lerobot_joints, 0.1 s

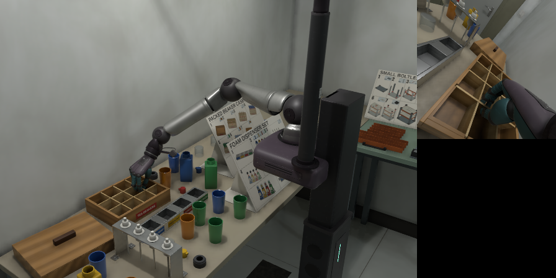R joints 9 92 57 65 -30 31 -73, 586 314 56, 5 9 -100, 0 100 9, 2, tips 14 39 124, 24 55 126, 6 55 125, -10 43 56, -22 40 53. Torso joints 879. Base. Camera -637 1313 1026, 59 -69 -43, -76 -65 0
{"j1.pos": 9.4, "j2.pos": 92.0, "j3.pos": 57.1, "j4.pos": 64.9, "j5.pos": -30.1, "j6.pos": 31.5, "j7.pos": -73.0, "grip.pos": 2, "thumb_x.pos": 14.3, "thumb_y.pos": 38.6, "thumb_z.pos": 124.5, "index_x.pos": 24.0, "index_y.pos": 55.0, "index_z.pos": 125.5, "middle_x.pos": 6.3, "middle_y.pos": 55.3, "middle_z.pos": 125.3, "ring_x.pos": -10.3, "ring_y.pos": 43.0, "ring_z.pos": 56.4, "little_x.pos": -21.6, "little_y.pos": 39.6, "little_z.pos": 53.2, "t1.pos": 879.0, "forward.pos": 0.0, "left.pos": 0.0, "turn_left.pos": 0.0}

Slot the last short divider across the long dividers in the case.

{"j1.pos": 9.4, "j2.pos": 92.0, "j3.pos": 57.0, "j4.pos": 64.8, "j5.pos": -30.1, "j6.pos": 31.4, "j7.pos": -73.1, "grip.pos": 12, "thumb_x.pos": 14.3, "thumb_y.pos": 32.6, "thumb_z.pos": 124.5, "index_x.pos": 24.0, "index_y.pos": 62.0, "index_z.pos": 125.5, "middle_x.pos": 6.3, "middle_y.pos": 61.3, "middle_z.pos": 125.3, "ring_x.pos": -10.3, "ring_y.pos": 42.0, "ring_z.pos": 57.4, "little_x.pos": -21.1, "little_y.pos": 39.6, "little_z.pos": 53.8, "t1.pos": 879.0, "forward.pos": -0.2, "left.pos": 0.0, "turn_left.pos": 0.0}
